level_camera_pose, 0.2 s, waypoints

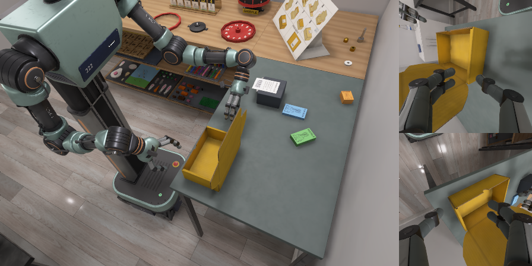R -204 806 484, 51 84 20, 52 -48 71, 81, tips 0 -50 146, 12 49 147, -12 49 146. L 40 814 666, -31 67 -67, 29 74 61, 38, tips 0 28 145, 12 -27 147, -12 -27 147. Base. Camera 1764, -9 81 58, 99 11 0
R449702371551584520552452571081t500500500i500500500m500500500 L510703416469567433529574561038t500500500i500500500m500500500 B500500500

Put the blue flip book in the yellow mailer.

R450702371550584519552452571082 L511704416468567433529574560038 B524509541
